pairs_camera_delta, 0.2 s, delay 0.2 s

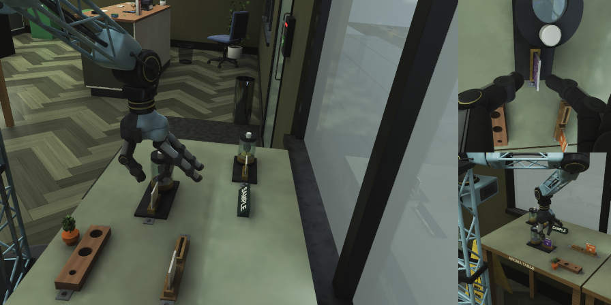R -201 56 902, 1 89 46, 100 2 -6, 31, tips 0 -28 176, 30 121 160, 0 26 178, -30 125 157. Camera 1446, 8 -88 -46

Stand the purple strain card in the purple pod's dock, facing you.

position x=-48 y=-80 z=+9 rotation rx=+0.1 ry=-1.5 rz=+2.9 grip=+18 thumb thumb_x=+0 thumb_y=-10 thumb_z=+0 index index_x=+0 index_y=+4 index_z=-4 middle middle_x=+0 middle_y=+9 middle_z=+0 ring ring_x=+0 ring_y=+1 ring_z=+0
